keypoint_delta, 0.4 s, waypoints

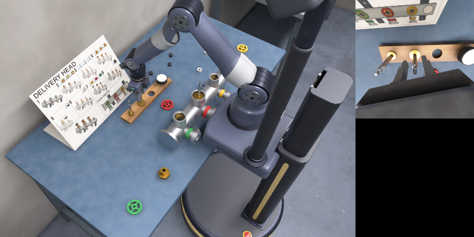R -150 1150 954, 1 100 0, 34 0 94, 38. Base. Camera 2026, 1 81 58, 100 -2 0

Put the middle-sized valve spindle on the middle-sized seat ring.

R500500500513500535487500464 B500500500
